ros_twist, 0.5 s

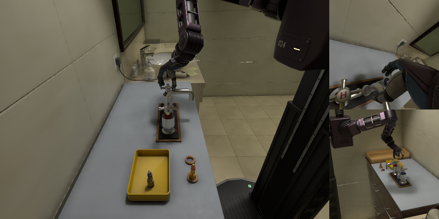R 450 -165 1017, 0 0 -100, 62 -78 0, 52, tips 13 7 105, 20 72 105, 5 72 105, -8 34 55, -18 33 50. Base. Camera 503 477 1321, -5 -84 -54, -100 8 -3

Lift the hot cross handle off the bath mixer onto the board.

twist: {linear: {x: 0.013, y: 0.117, z: -0.042}, angular: {x: 0.00, y: 0.00, z: 0.02}}
gripper: {position: 0.050}
thumb: {thumb_x: 0.000, thumb_y: -0.007, thumb_z: 0.000}
index: {index_x: 0.000, index_y: -0.001, index_z: 0.000}
middle: {middle_x: 0.000, middle_y: -0.002, middle_z: 0.000}
ring: {ring_x: 0.000, ring_y: 0.000, ring_z: 0.002}
little: {little_x: 0.000, little_y: 0.000, little_z: 0.002}
cmd_vel: {linear: {x: 0.000, y: 0.000}, angular: {z: 0.000}}
